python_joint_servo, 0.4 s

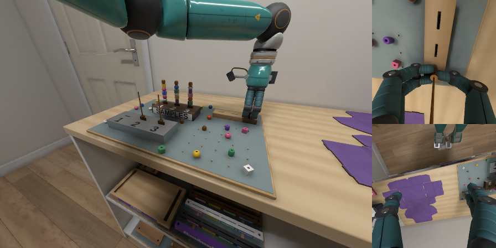R joints 134 73 -67 108 128 -110 -16, 370 -172 387, 0 0 -100, 0 100 0, 126, tips 0 -75 146, 12 74 147, -12 74 147. L joints 92 35 -64 66 -99 91 60, 581 86 24, -6 -2 -100, 98 19 -7, 4, tips 0 13 129, 12 -8 130, -12 -8 131. Torso joints 430. Base. Head 34 29. Camera 178 51 192, 73 49 -48, 56 -83 0
right.servo_j([2.337, 1.272, -1.162, 1.879, 2.225, -1.914, -0.283])
right.gripper.move(0.126)
right.move_thumb(0.000, -0.075, 0.146)
right.move_index(0.012, 0.074, 0.147)
right.move_middle(-0.012, 0.074, 0.147)
left.servo_j([1.609, 0.604, -1.116, 1.148, -1.734, 1.581, 1.046])
left.gripper.move(0.004)
left.move_thumb(0.000, 0.013, 0.129)
left.move_index(0.012, -0.008, 0.130)
left.move_middle(-0.012, -0.008, 0.131)
torso.move(0.430)
base.move(0.000, 0.000, 0.000)
head.move(0.593, 0.504)

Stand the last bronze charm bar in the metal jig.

left.servo_j([1.662, 0.552, -1.088, 0.971, -1.636, 1.683, 0.942])
left.gripper.move(0.001)
left.move_thumb(0.000, 0.011, 0.129)
left.move_middle(-0.012, -0.006, 0.130)
